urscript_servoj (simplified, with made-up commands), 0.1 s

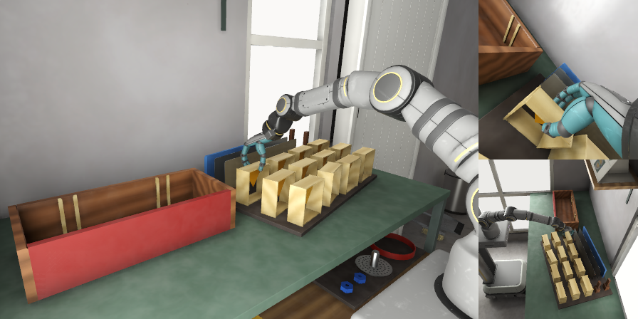R joints 22 56 21 55 -2 36 -26, 689 -73 123, 1 0 -100, 98 21 1, 39, tips 13 13 105, 20 64 105, 5 64 105. Torso joints 586. Base. Camera -7 528 428, 75 -59 -30, -61 -79 2
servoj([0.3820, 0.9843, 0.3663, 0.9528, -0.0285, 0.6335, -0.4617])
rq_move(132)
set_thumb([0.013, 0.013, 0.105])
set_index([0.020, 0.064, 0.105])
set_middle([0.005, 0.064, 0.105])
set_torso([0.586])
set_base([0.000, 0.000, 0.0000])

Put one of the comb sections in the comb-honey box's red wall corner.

servoj([0.3810, 0.9794, 0.3661, 0.9489, -0.0285, 0.6417, -0.4594])
rq_move(179)
set_thumb([0.013, 0.019, 0.104])
set_index([0.020, 0.060, 0.105])
set_middle([0.005, 0.060, 0.104])
set_base([0.000, 0.000, -0.0001])
